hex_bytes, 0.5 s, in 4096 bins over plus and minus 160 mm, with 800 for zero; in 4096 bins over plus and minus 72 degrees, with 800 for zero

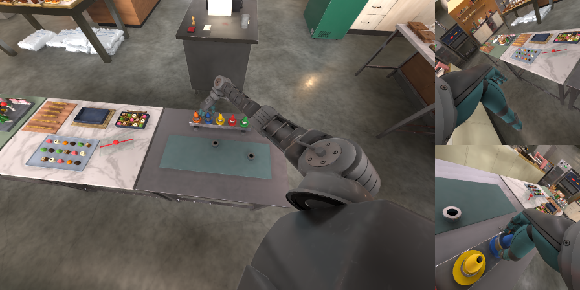R -59 729 600, 0 100 0, -90 0 -44, 38, tips 15 19 124, 24 73 126, 6 72 125, -10 43 56. L -487 382 -119, 0 100 0, 86 0 -50, 96, tips 15 12 123, 21 -106 124, 4 -106 125, -13 -107 122. Base. Head -60 62. Camera 819, 0 88 47, 100 0 0

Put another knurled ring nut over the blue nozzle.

7FE810806805807CCBC3C81D84D7DC7F67D97E87F67DD7F3800800800800800800800800800000800800800800800800800800800800800800800800800800800
